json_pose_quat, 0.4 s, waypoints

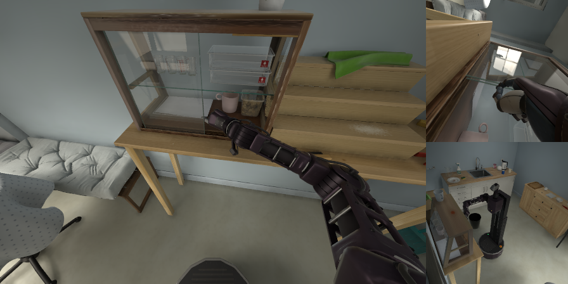R 619 -24 1099, 90 -9 -42, 21 95 24, 0, tips 27 65 79, 24 91 102, 5 34 54, -8 31 49, -18 32 45. Base. Head 0 45. Camera 132 -5 1450, 71 0 -71, 0 -100 0
{"arm": {"position": [0.619, -0.024, 1.099], "rotation": [0.535, 0.155, 0.829, 0.043], "gripper": 0.000, "thumb": [0.027, 0.065, 0.079], "index": [0.024, 0.091, 0.102], "middle": [0.005, 0.034, 0.054], "ring": [-0.008, 0.031, 0.049], "little": [-0.018, 0.032, 0.045]}, "base": [0.000, 0.000, 0.000], "head": [-0.001, 0.784]}

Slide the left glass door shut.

{"arm": {"position": [0.622, 0.004, 1.100], "rotation": [0.535, 0.154, 0.829, 0.045], "index": [0.025, 0.100, 0.099], "little": [-0.017, 0.032, 0.046]}, "base": [0.000, 0.000, 0.001]}
